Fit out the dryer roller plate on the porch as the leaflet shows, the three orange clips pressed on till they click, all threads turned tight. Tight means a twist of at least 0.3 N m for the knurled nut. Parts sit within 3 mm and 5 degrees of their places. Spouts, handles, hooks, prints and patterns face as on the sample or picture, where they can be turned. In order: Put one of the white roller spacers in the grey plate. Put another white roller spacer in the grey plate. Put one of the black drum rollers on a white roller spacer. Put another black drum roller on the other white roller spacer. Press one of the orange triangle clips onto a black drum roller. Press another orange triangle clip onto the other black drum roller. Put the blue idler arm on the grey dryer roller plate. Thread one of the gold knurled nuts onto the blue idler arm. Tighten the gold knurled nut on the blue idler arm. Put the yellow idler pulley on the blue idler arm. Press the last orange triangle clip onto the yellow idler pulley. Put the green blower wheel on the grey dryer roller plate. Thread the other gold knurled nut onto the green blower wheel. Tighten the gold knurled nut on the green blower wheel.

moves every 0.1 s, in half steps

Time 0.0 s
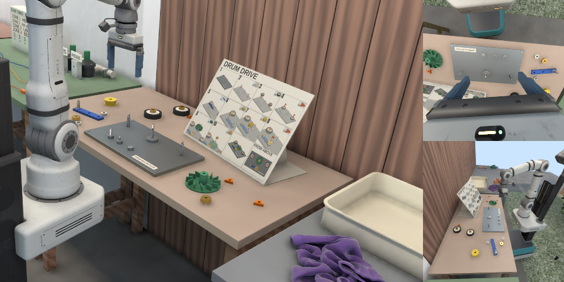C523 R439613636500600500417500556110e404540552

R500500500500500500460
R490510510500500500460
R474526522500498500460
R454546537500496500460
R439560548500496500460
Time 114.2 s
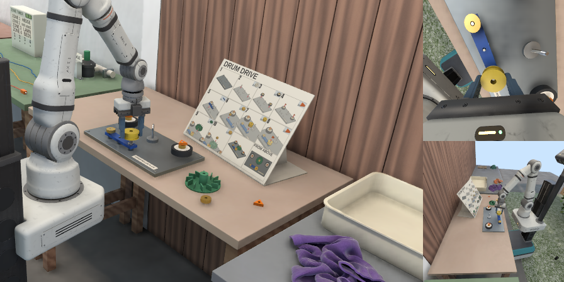C523 R448665625500600500586500551052e414541570

R500502500
hold
hold
R500514500
R500526500
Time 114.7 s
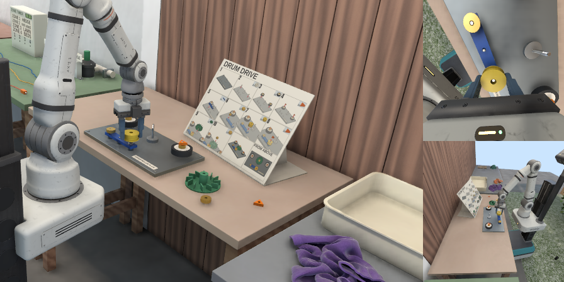C523 R448666625500600500586500551052e414541571

R500528500
R500516500
hold
R500502500
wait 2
R500502500500500500514
hold
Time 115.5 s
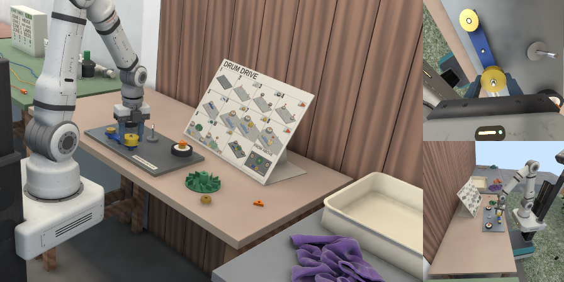C523 R448670625500600500586500551052e416542574

hold
hold
hold
hold
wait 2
R505472497
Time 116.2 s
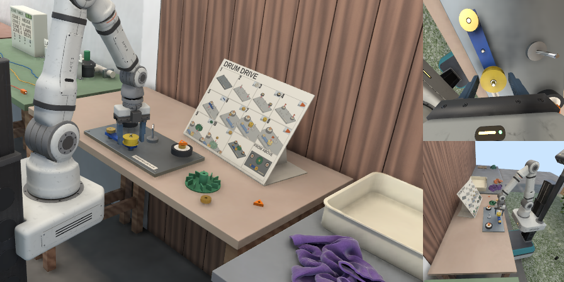C523 R448670625500600500586500551066e416542574

R516446490500500500473
R541436472500504500500
R568450455500506500500
R590472445500506500500
R598494438498506499500
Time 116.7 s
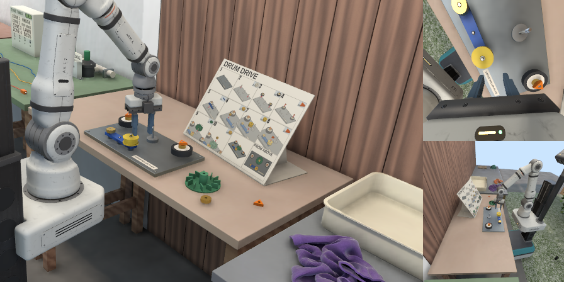C523 R460659618500600501588500548039e413540565

R601508438498508499500
R602512436497508500500
R600512435498508499500
R600514435498506499500
R600514435498506499500
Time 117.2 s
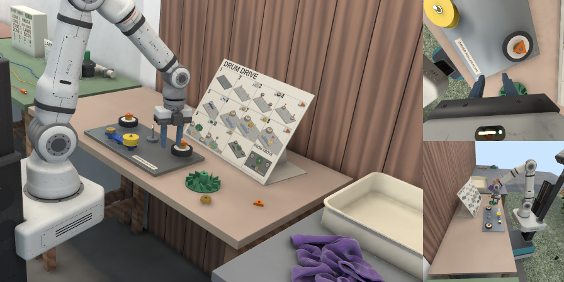C523 R485661602500600500590500543039e425542567

R602512436498506499500
R602512436498508499500
R600512435500508500500
R600514435500506500500
R599514437498506499500
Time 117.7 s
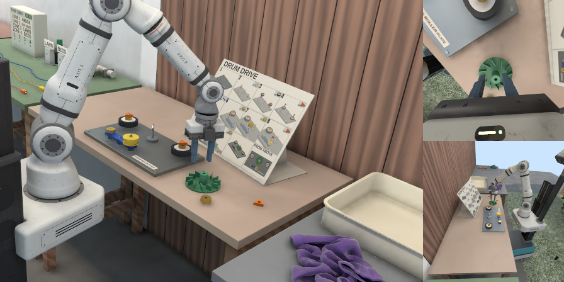C523 R508663588499600501593501537039e442547566

R599514437498506499500
R599514437498508499500
R599512437500508497500
R598512438498506499500
R598514438498506499500
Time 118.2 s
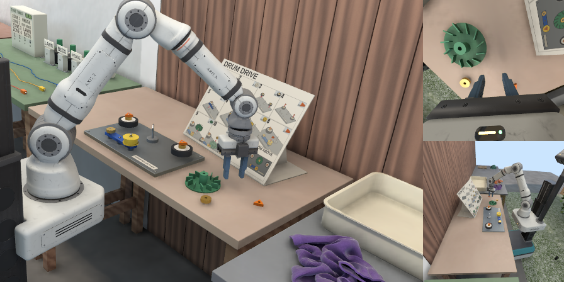C523 R535666570500600500595500532039e460556562

R593520442500506500500
R572524453501506498500
R551526467
R526518485498502499500
R509508495
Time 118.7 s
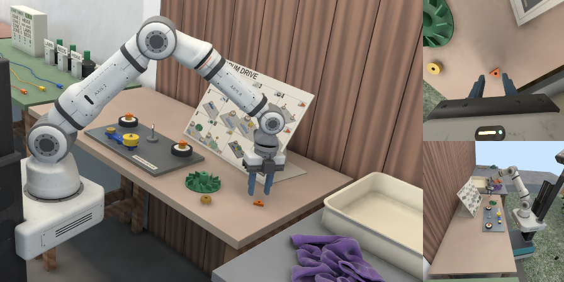C523 R552672560500600500596500528039e473566558

hold
hold
R500500500
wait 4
R500516500
R501530498
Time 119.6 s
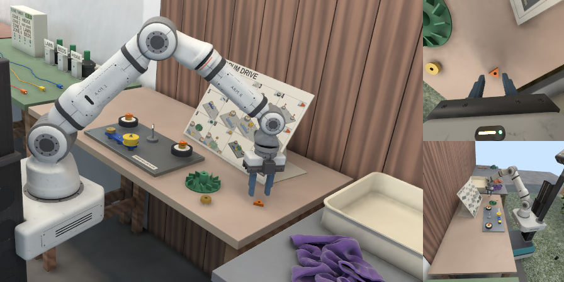C523 R552673560500600500596500528039e473566558

R501538498
R498532499
R497520500
hold
hold
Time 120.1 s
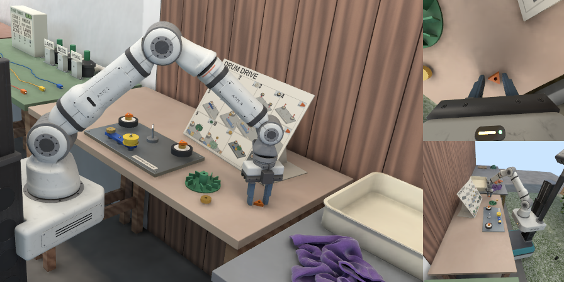C523 R552679560500600500596500528039e476569558

hold
hold
R500500500500500500461
hold
hold
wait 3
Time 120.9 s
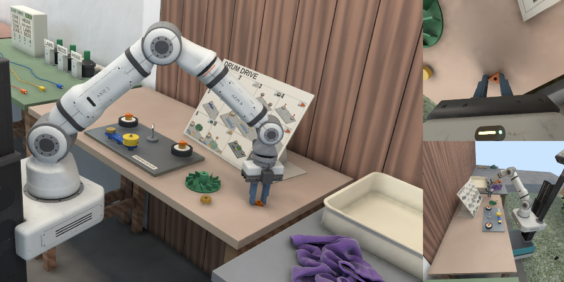C523 R552679560500600500596500528024e476569558

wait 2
R485480508500496500500
R468462520500494500500
R441454537500488500500
R421464549500484500500
R409472557500482500500
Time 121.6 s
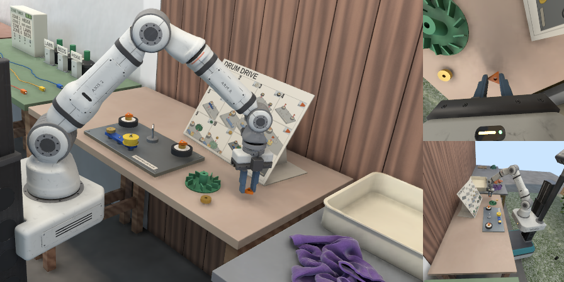C523 R544673565500600500594500533024e466560561

R405476559500482500500
R403478560502482501500
R405480561500480503500
R405478561502480501500
R405480561502480501500
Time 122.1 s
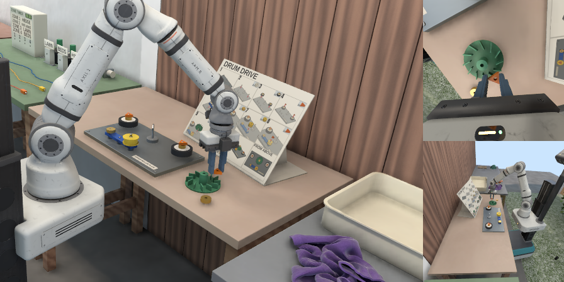C523 R517667582501600500587500550024e448550566

R403480560502482501500
R403480560499482502500
R403480560499482502500
R403478560502482501500
R405478561502482501500
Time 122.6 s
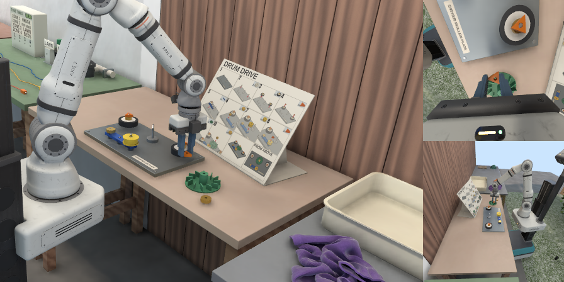C523 R493662596500600500578500563024e429543567

R405480561502482501500
R405480561502484501500
R403480560502490501500
R402478562
R402480562
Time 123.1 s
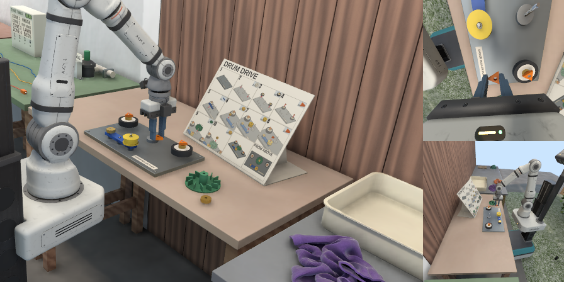C523 R468657611501600500570500571024e414540564

R405482561
R410488558
R426500548
R447510536
R472510521
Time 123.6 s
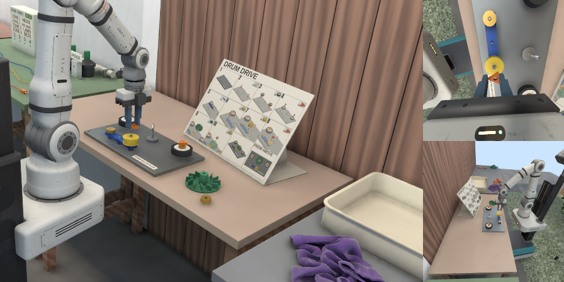C523 R448655624500600500570500571024e409540562

hold
R499500502500498500500
hold
R500500500500500500500
hold
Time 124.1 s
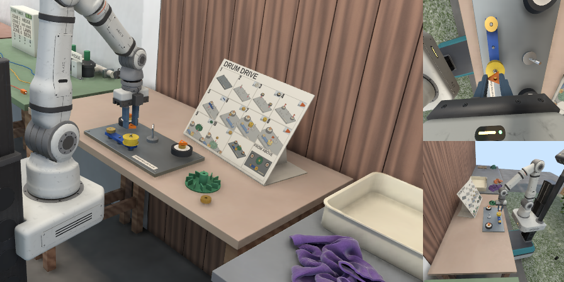C523 R447656625500600500570500572024e410540563

hold
hold
hold
R502514501
R502528501
R502532501
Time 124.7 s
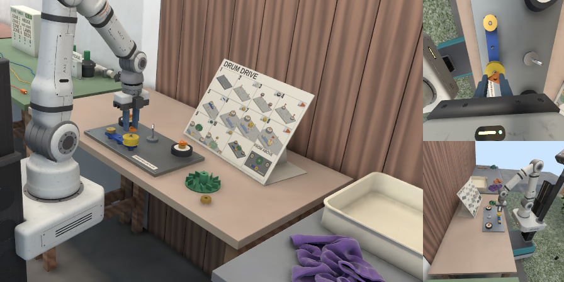C523 R447660625500600500570500572024e411540565

R500524500
R498518499
R500514500
R500514500
R500512500
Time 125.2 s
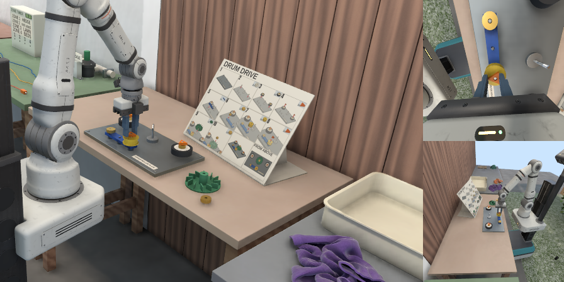C523 R447664625500600500570500571024e413541568

hold
R500504500
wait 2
R500512500
R500518500
R500526500
R500530500
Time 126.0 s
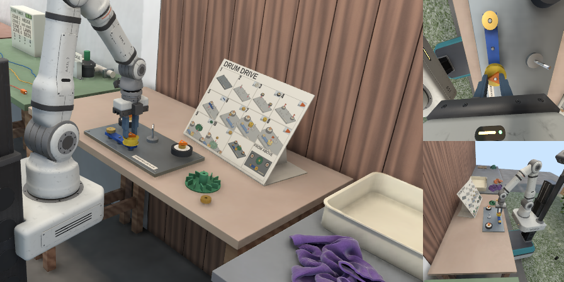C523 R447664625500600500570500571024e413541569

R500534500
hold
R500524500
R500512500
R500504500
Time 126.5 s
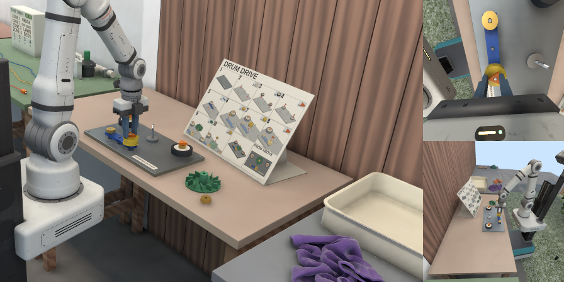C523 R447664625500600500570500571024e413541569

R500496500
R500494500
hold
hold
R500494500500500500515
hold
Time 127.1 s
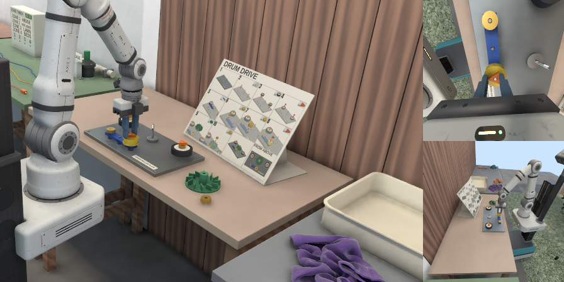C523 R447664625500600500570500571025e413541569

hold
hold
hold
hold
R517484488500494500500
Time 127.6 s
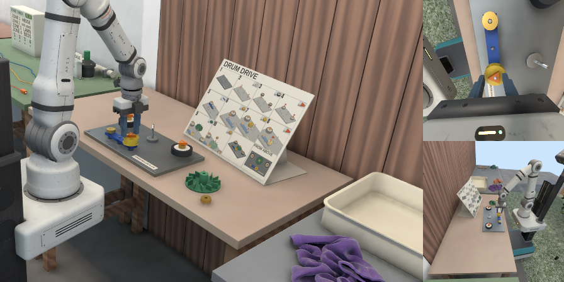C523 R447663625500600500570500572039e413541568

R536470475500486500500
R563472459500476500500
R580484447500466500500
R591498440500462500500
R594502437498460499500
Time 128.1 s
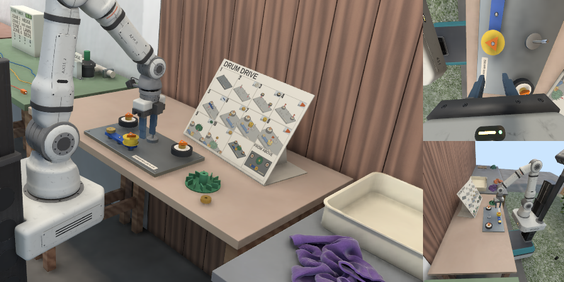C523 R465659613499600501550500587039e413540564

R594504437498460499500
R595504439498460499500
R594506437498460499500
R594506437498458499500
R594506437498458499500
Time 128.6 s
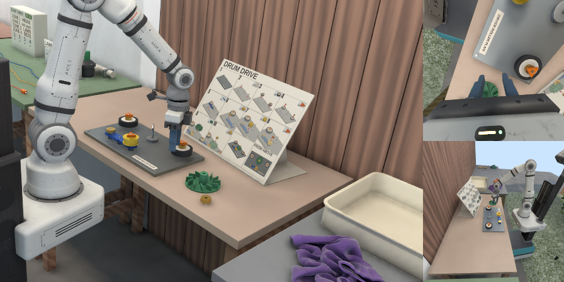C523 R486659600500600501520500598039e424542566

R594506437498460499500
R592508439498460499500
R590512442498462499500
R574520452498470499500
R551524467498480499500
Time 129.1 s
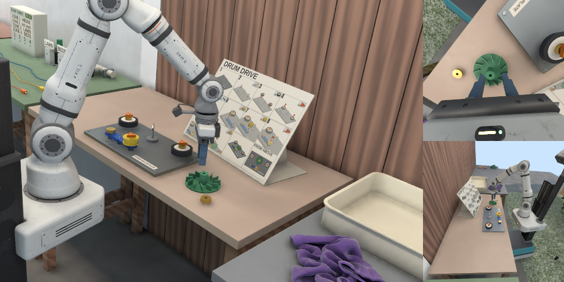C523 R509663584500600500486500599039e439546565

R527518483498488499500
hold
R501500498500500500500
hold
hold
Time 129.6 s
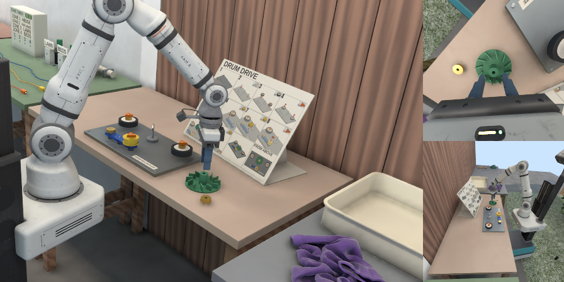C523 R511664583500600500483500599039e442547565

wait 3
R499520502
R497542500
R497552500
R498544499
R497526500
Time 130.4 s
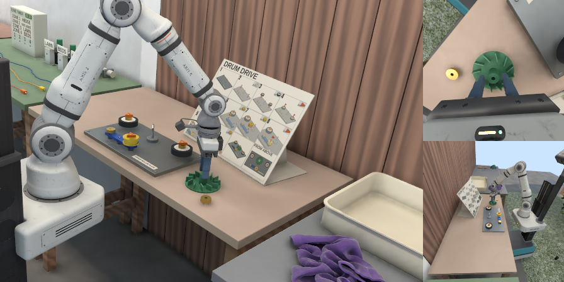C523 R511673583500600500483500599039e447550567

R500510500
hold
hold
R500500500500500500461
hold
hold
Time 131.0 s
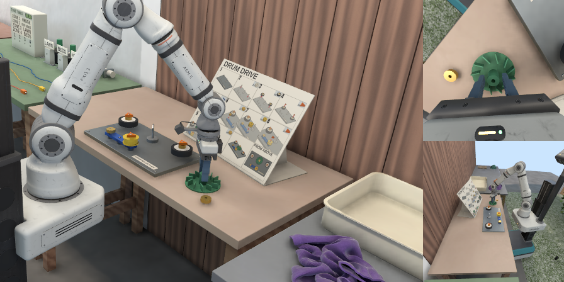C523 R511674583500600500483500599039e448550567

hold
hold
hold
hold
hold
R500474500500496500500
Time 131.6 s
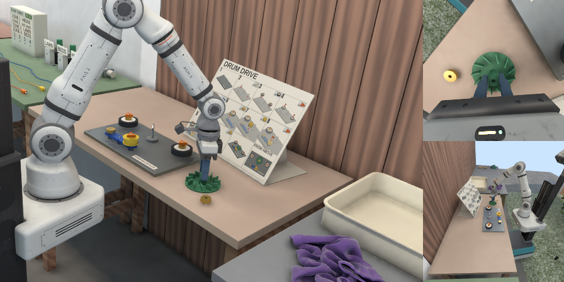C523 R511674583500600500483500599025e448550567

R500446500500492500500
R496416505500482500500
R490404515500476500500
R476408535500472500500
R461422553500470500500
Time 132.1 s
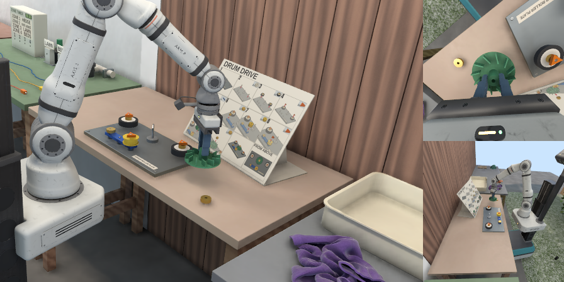C523 R507653588500600500465500594025e435545565

R447452573500470500500
R440476585500472500500
R438492591502472501500
R438498591502470501500
R436500590502470501500
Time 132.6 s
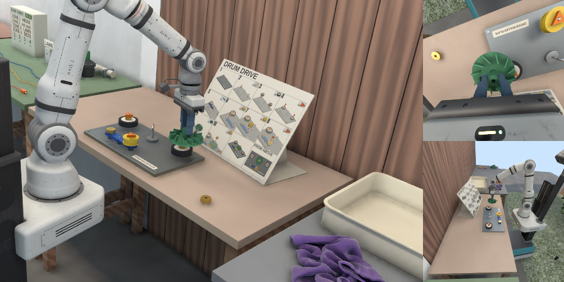C523 R492648609500600500442500582025e425542567

R435502591500470500500
R435500591500472500500
R435500591502472501500
R435502591502472501500
R435502591502470501500
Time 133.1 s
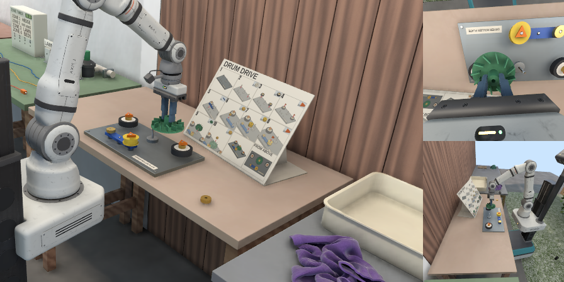C523 R476648631501600500424501565025e422542573

R436504590502470501500
R441508584502472501500
R452516567502478501500
R468522548500486500500
R482516524
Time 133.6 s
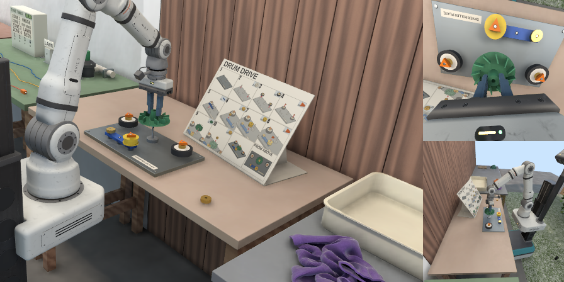C523 R464652648500600500413501549025e422544581

hold
R500500500502500501500
hold
hold
hold
hold
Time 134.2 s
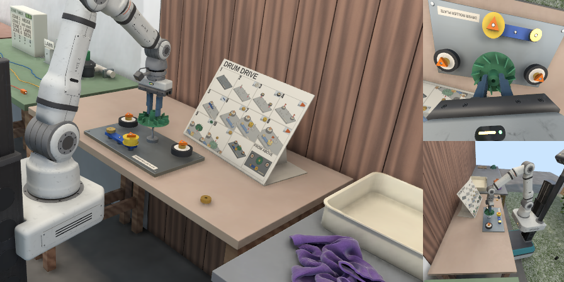C523 R464652648500600500413500549025e422545582

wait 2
R501510498
R501518498500498500500
R501522498
R500516500
hold
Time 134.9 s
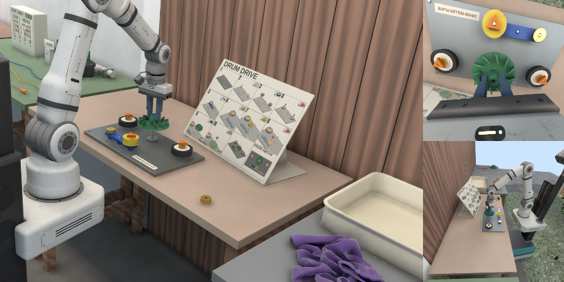C523 R464656648500600500412500548025e423545584

hold
hold
R500520500
R500542500
R500554500
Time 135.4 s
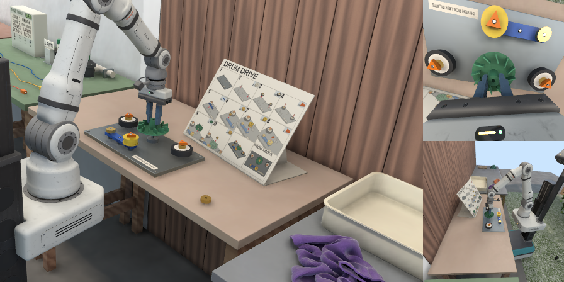C523 R464661648500600500412500548025e424546586

R500550500
R498536499
R500522500
R500508500
hold
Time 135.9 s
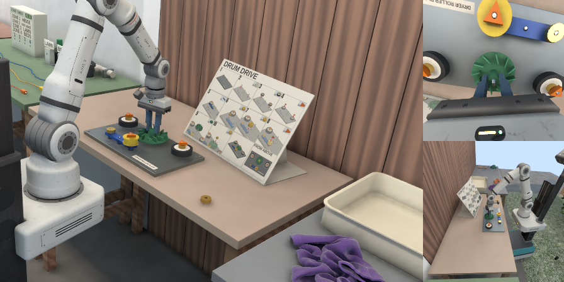C523 R464668648500600500412500548025e427548590

hold
R500500500500500500515
hold
hold
hold
